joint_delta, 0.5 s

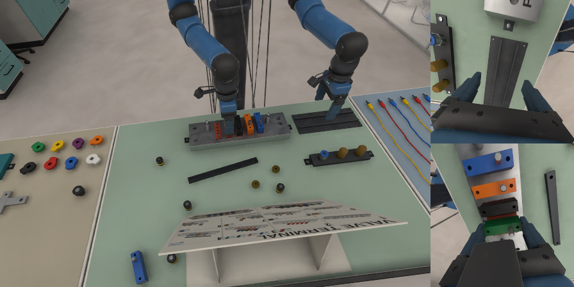R joints -15 -4 97 0 -93 -70, 396 -132 78, 0 0 -100, 100 -9 0, 76. L joints 0 -3 97 0 -94 85, 420 216 87, 0 0 -100, -100 9 0, 88. Torso joints 845. Base. Camera 913 -233 659, -60 5 -80, 19 98 -7

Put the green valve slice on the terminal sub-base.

R501501476500523499488 B500500500
